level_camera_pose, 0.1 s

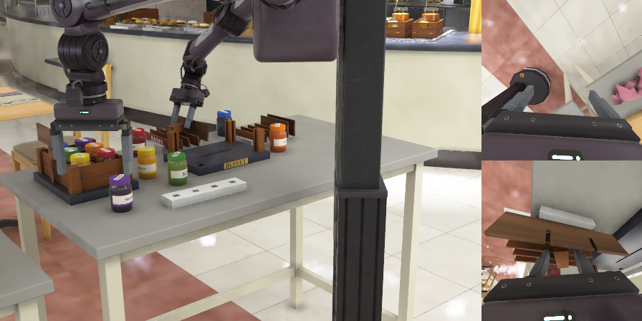R -217 517 2122, -26 87 -43, 86 0 -51, 48. L -268 341 1088, 0 100 0, -99 0 10, 110. Base. Camera 586, -1 29 96, 100 2 0
R446629781474587457586500449048 L433585522500600500401500510110 B500500500

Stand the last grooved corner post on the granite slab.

R446630780474586457586500449015
